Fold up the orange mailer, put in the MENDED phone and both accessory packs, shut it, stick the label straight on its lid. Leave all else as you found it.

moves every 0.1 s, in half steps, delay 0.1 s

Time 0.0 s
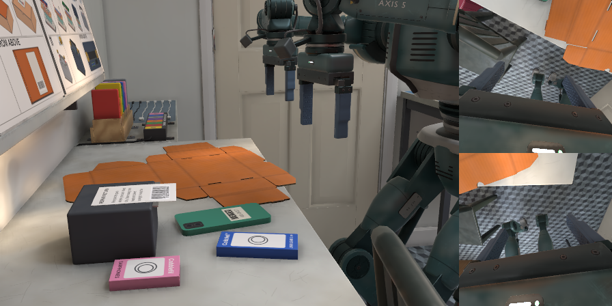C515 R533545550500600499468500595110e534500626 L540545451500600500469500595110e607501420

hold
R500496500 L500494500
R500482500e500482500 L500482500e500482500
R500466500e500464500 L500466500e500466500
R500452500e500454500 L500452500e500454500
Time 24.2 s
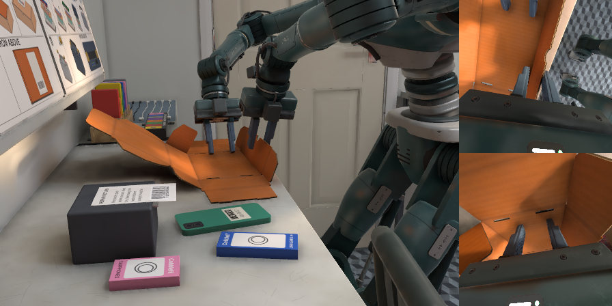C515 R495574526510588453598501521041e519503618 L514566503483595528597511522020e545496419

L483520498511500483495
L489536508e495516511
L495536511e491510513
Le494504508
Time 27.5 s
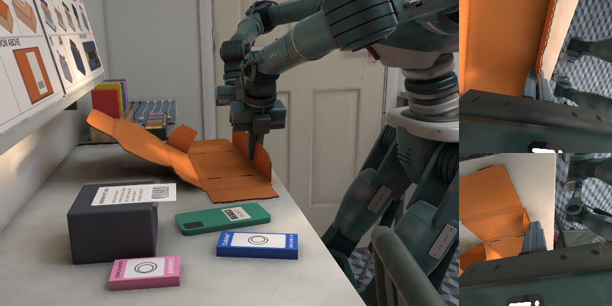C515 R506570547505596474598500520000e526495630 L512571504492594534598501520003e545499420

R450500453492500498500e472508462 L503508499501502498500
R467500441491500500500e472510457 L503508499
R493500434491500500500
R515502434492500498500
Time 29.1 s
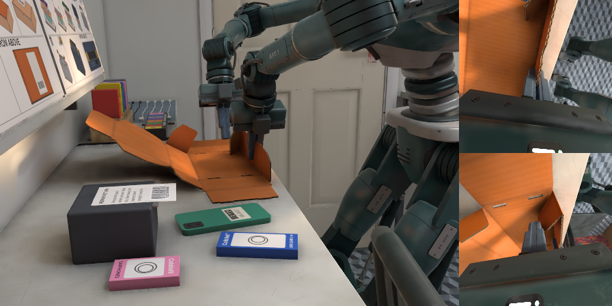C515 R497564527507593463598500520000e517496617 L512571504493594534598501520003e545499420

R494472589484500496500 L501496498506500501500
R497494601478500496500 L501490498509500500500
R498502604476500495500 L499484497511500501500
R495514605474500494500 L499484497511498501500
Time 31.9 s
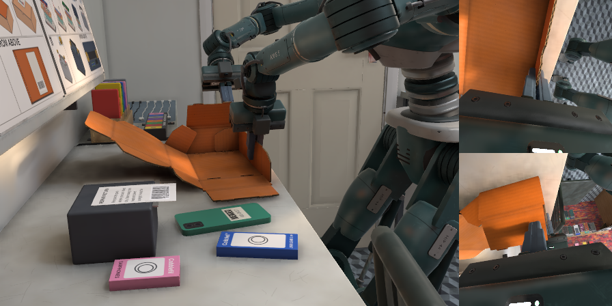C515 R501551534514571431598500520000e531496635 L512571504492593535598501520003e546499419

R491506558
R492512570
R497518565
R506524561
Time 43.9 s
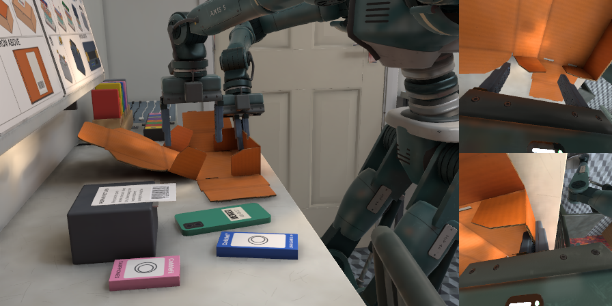C515 R509572522507592463598500520003e517502615 L481556479500600500598500521090e536483431

L504542504
L513518504500500500494
L523500503e506490487
L527490504500500500491e508484484
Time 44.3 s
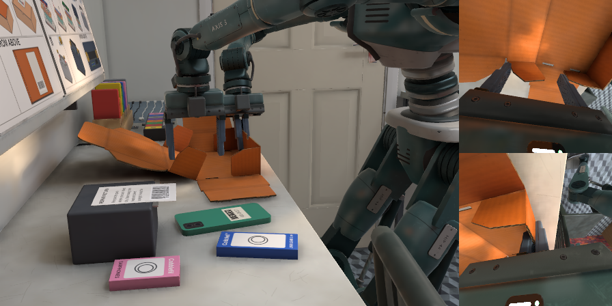C515 R509572522507592463598500520003e517502615 L484563480500600500598500520084e536486431

L532488507e511484483
L534490508500500500497
L535496506
L535502506501500498497
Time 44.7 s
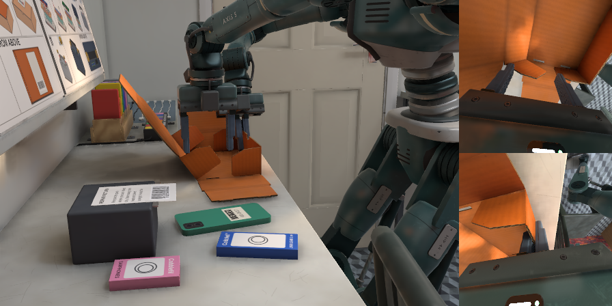C515 R509572522508592463598500521003e517502615 L489560481499600500598501520077e538483428

L535508506
L535510506
L530514508
L522518509
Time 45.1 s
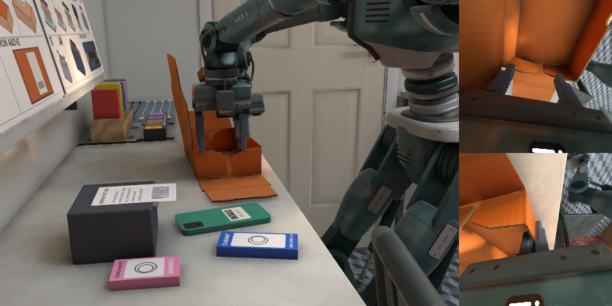C515 R509572522508592463598500521003e517502615 L496561483498600500598502520074e539483425

L516522512
L513528513
L513530511
hold
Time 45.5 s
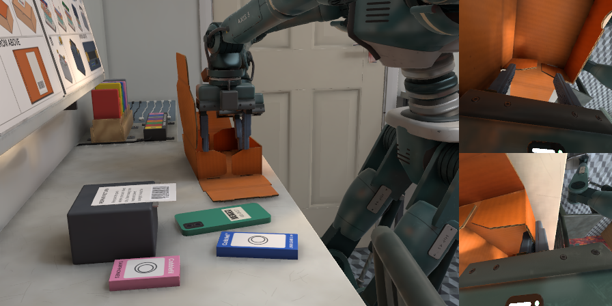C515 R509572522508592463598500521003e517502615 L497561484498600500598502520072e539483426

hold
hold
hold
R498502499500500500500
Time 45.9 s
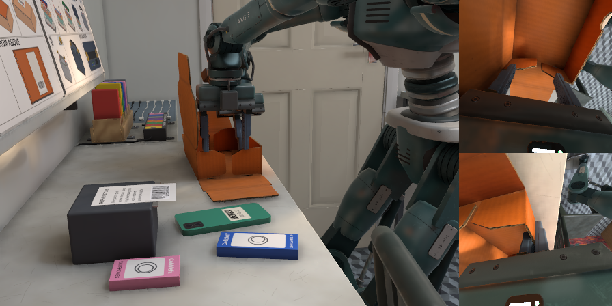C515 R509572522508592463598500521003e517502615 L497561484498600500598502520072e539483426

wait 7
R498502499500500500519
hold
hold
hold
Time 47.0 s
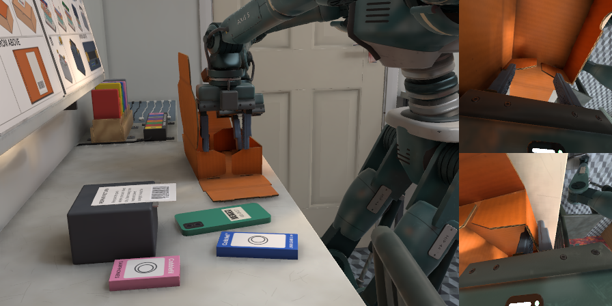C515 R509572522507592463598501521019e517502615 L497561484498600500598502520072e539483426

R499496502
R497474510503502499500
R495452520
R496444527500498500500
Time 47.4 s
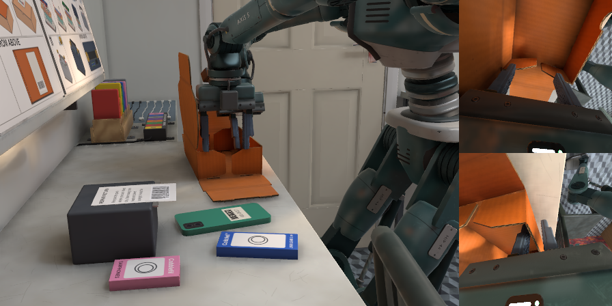C515 R509570523507593463598501521022e517501616 L497561484498600500598502520072e539483426

R497446532497494501478
R500458540491486505500
R505472549487478509500
R507482557483472512500
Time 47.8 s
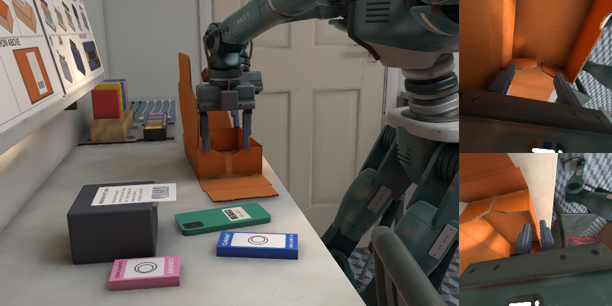C515 R508559530507592461597503525012e521495624 L497561484498600500598501520072e539483426

R508486560483470512500
R510488561483468512500
R508488560482468513500
R504492560482468513500
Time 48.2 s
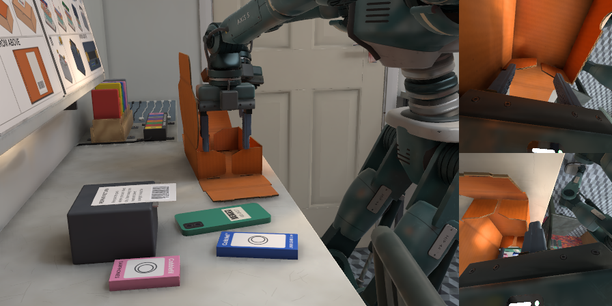C515 R510555543509587452588516544000e534494638 L497561484498600500598501520072e539483426

R499498560481468515500
R490504557482468518500
R481512556482470518500
R473520556482470518500
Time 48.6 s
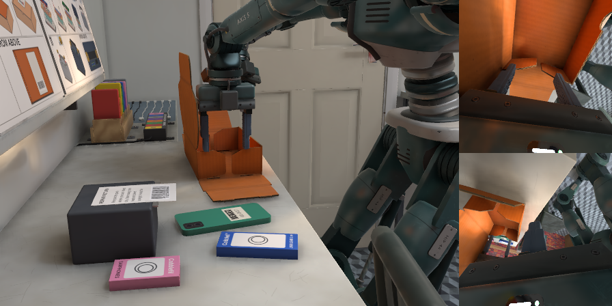C515 R510554555511581442573533560000e546493647 L497561485498600500598501520072e539483426

R469524554484470519500
R466528550483470521500
R461532543484472523500
R454540531486472524500
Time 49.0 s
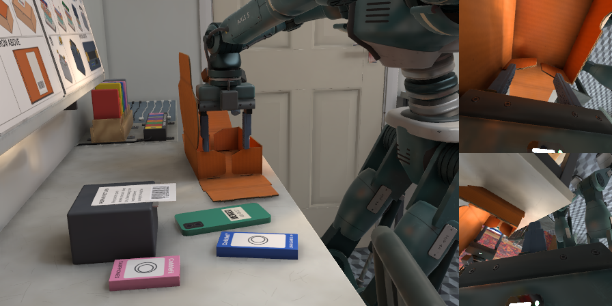C515 R503558567514574435554550568000e551494649 L497561485498600500598501520072e539483426

R444546519488470523500e463526475
R438552512490470524500e453528468
R441552507492474525500
R462532504496484518500
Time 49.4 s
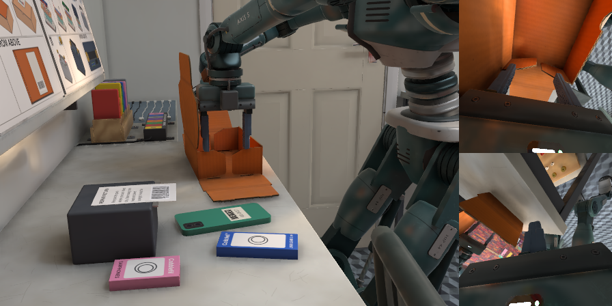C515 R491569572515570430526565571000e542501643 L497561485498600500598502520072e539483426

R486512502
R497502501
hold
hold
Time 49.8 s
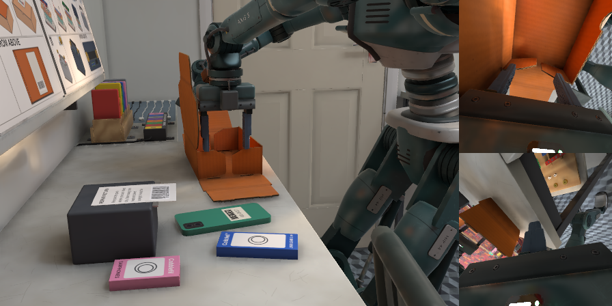C515 R488572572515570430519568571000e541502642 L497561485498600500598502520072e539483426

hold
hold
R497500501
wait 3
R505498471498496504510
R510492445498490508514
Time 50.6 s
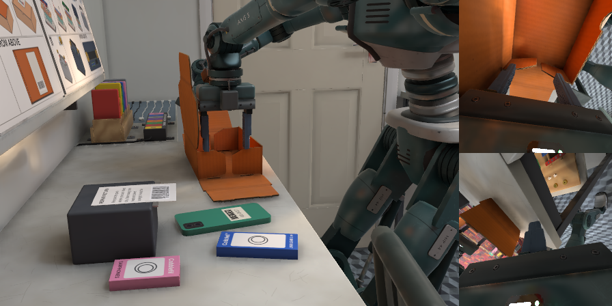C515 R487572572515570430519568571000e541502642 L497561485498600500598501520072e539483426

R510484438498486513500
R508476448496486516528
R508470457492484516500
R506464461489482517533
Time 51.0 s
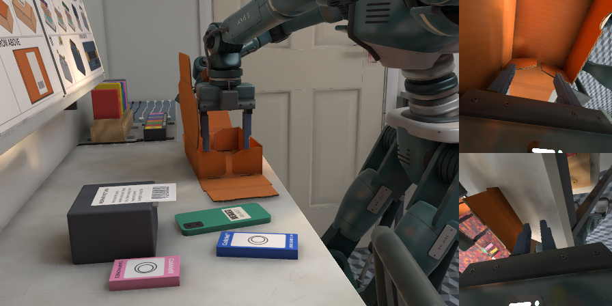C515 R490568561515570430507570571023e539502641 L497561485498600500598501520072e539483426

R507468459488482516500
R508476453485486513527
R508486448487490509500
R509492446491494505513
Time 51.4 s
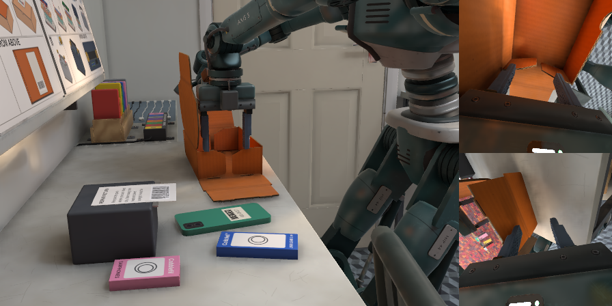C515 R492562552515565425490576564059e538503640 L497561485498600500598501520072e539483426

R510494447
R510496447500500500497e478500480
R509494451504500502500e477494480
R508494453506500501493e475492479
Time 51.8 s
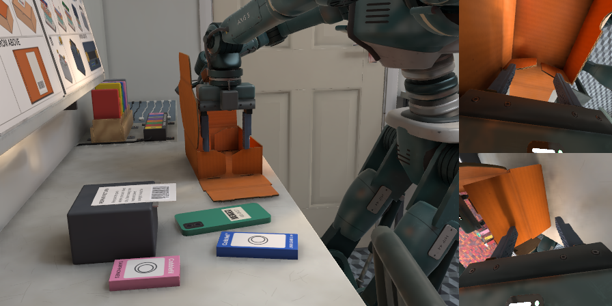C515 R494560541516562423487578561069e534504636 L497561485498600500598501520072e539483426

R506496456516500504500
R506502461527500504497
R503506472532500507500
R502508483536500509500
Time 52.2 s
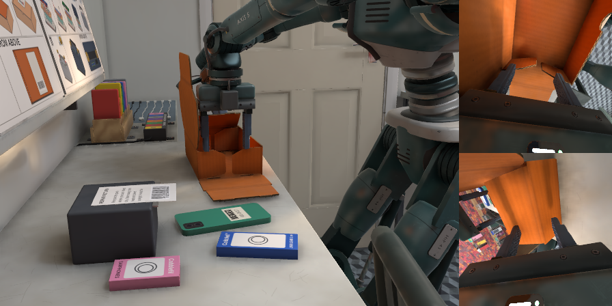C515 R496559532514571431485570569058e528501631 L497561485498600500598502520072e539483426

R498508490536500509500
R498508495536502509497
R496508496535502511500
R496506494533500510500
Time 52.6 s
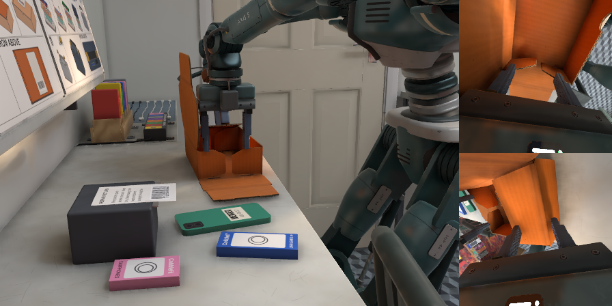C515 R496560530509587451481549585056e521495624 L497561485498600500598501520072e539483426

R496504496521500506500
hold
hold
hold
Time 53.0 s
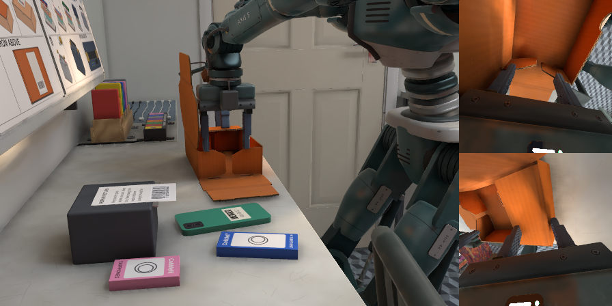C515 R496561529504594466479534592056e517492618 L497561485498600500598501520072e539483426

R494508499511502510497
R491512500522504518495e482480469
R489516499529504523500e477474457
R485518499526504524495e478484454
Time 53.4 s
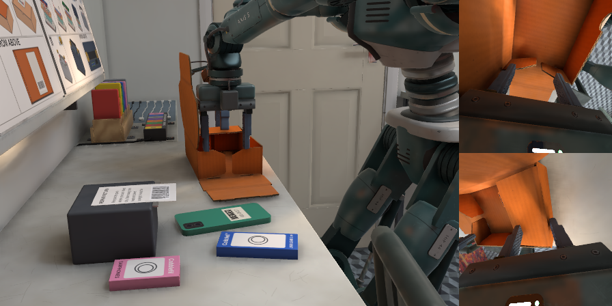C515 R496562529497596474478525594051e515490615 L497561485498600500598501520072e539483426

R479520501520504528500
R474520498514504531493
R470524501508504533500
R467524499503504535495
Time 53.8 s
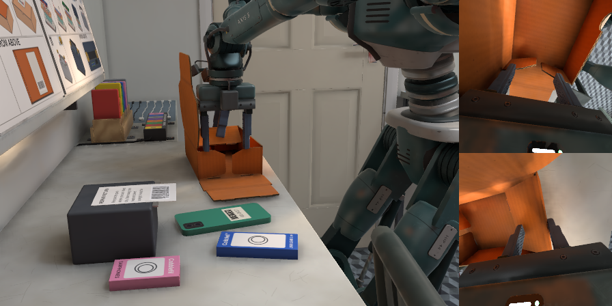C515 R492565530477597489478506597042e512487607 L497561485498600501598502521072e539483426

R467526499501502534500
R467526499497502532495
R468526502496500531500
R470526503495500529489
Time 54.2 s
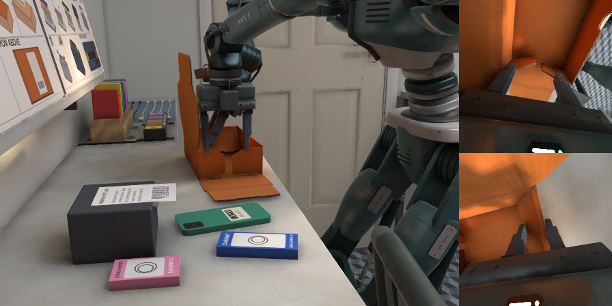C515 R486569529454588490479500598035e511491604 L498561485498600501598501521072e539483426

R477524511497500519500
R484524514498500508490
R485522517503504504490
R486518515504504500490
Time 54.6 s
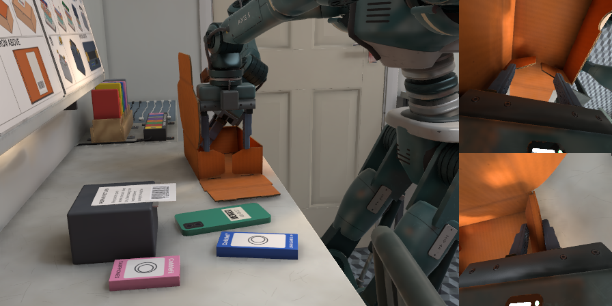C515 R483571529442580485477502597026e512494606 L498561485498600501598501521072e539483426

R487516513504506500490
R487516513506506501490
hold
hold
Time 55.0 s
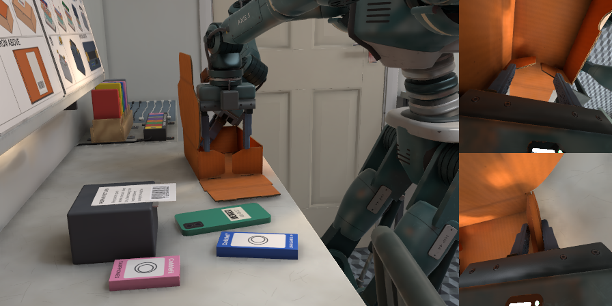C515 R483571530442580484477503597023e512495607 L498561485499600501598501521072e539483426

R487534513
R487546513
R488544514
R488534514
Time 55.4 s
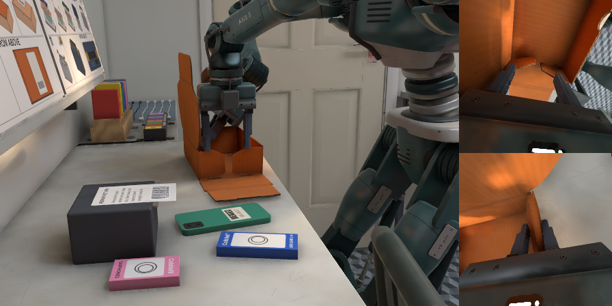C515 R483571530441579484478503597024e512495606 L498561485498600501598501521072e539483426

R490526515
R490518515
hold
hold
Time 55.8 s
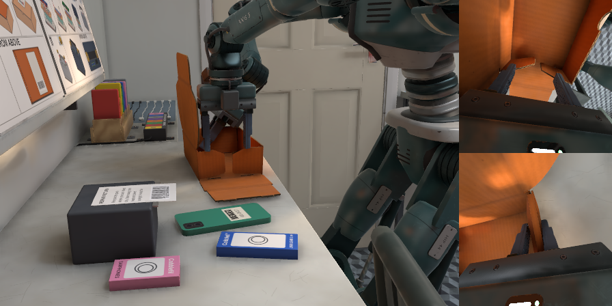C515 R482571530441579484478503597022e512496607 L498561485499600501598501521072e539483426

R489518513508504497490
hold
R491526513
R491536513 L507530499499502497500
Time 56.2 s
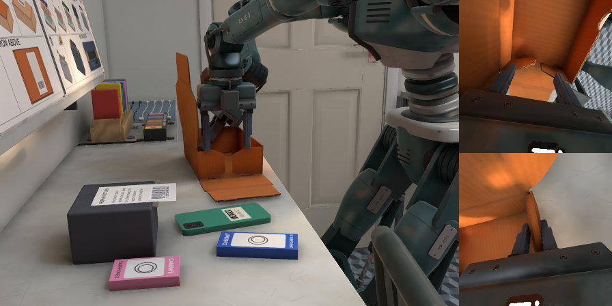C515 R482571530441579484478503598021e512495607 L498561485499600501598501521072e539483426

R492546512
R492552512506502496490
R493546510506502496491
R495544511505502498491
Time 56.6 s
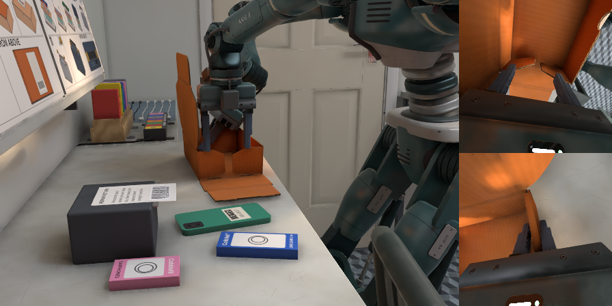C515 R482573530441579485478502598018e512496606 L498561485499600501598501521072e539483426

R495544511504504497491
hold
hold
R495534511
R493524510
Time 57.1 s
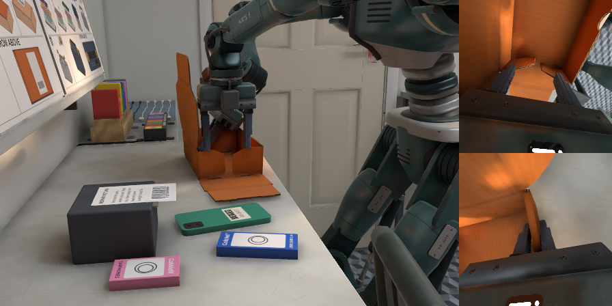C515 R482573530441579485478502598017e512497606 L498561485499600501598501521072e539483426

R494516508
R494508508505502498500
R494506508
R495506506504502500492
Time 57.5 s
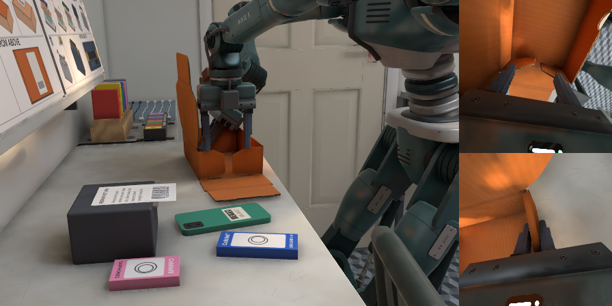C515 R482573530442580486479502598015e512496606 L498561485499600501598501521072e539483426

R496512504504502500493
R496520504504500500494
R496526503504500500495
R496534503503502499495
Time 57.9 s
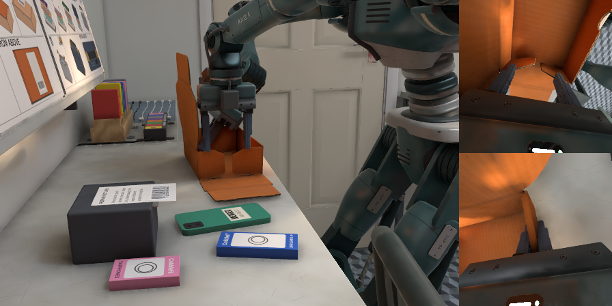C515 R482573531442580486478501598010e512496607 L498561485499600501598501521072e539483426

R496540503503502499495
R496544503
R496544503
R496544503502504501510
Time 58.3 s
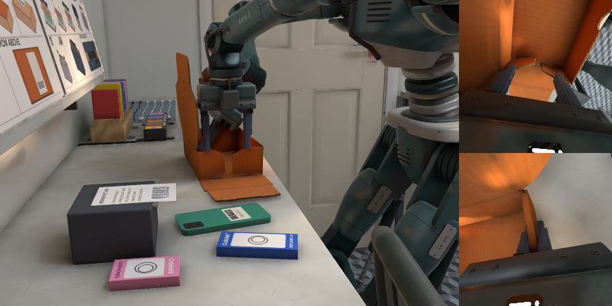C515 R482574531442580486478501598009e512496606 L498561485499600501598501521072e539483426

hold
hold
hold
hold
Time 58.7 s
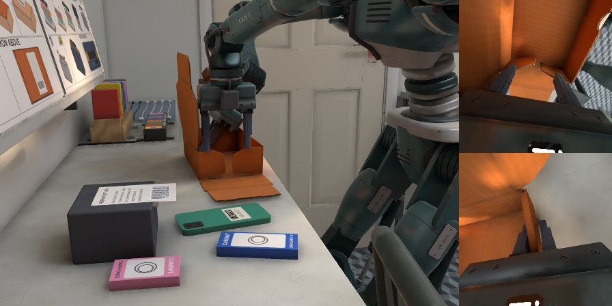C515 R482574531442581487478501598019e512496606 L498561485499600501598501521072e539483426

R496540500501502503493
hold
hold
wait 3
R494538504
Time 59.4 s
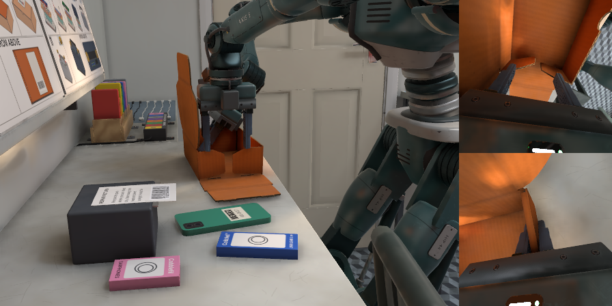C515 R482574531443581485477502597012e513496606 L498561485499600501598501521072e539483426

R496528503
R496518503
R497508501
R498498499503504504488
R498498499
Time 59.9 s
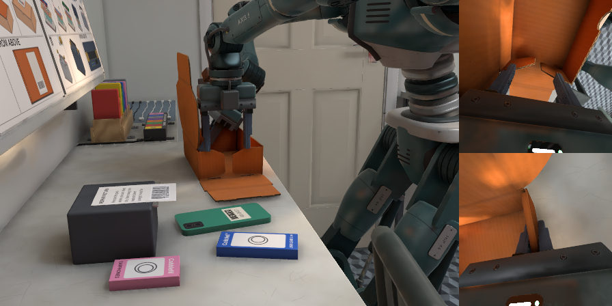C515 R482574531443581487478501598011e512496606 L498561485499600501598501520072e539483426

hold
hold
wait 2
L507504495501500498500
L511482487502496496460
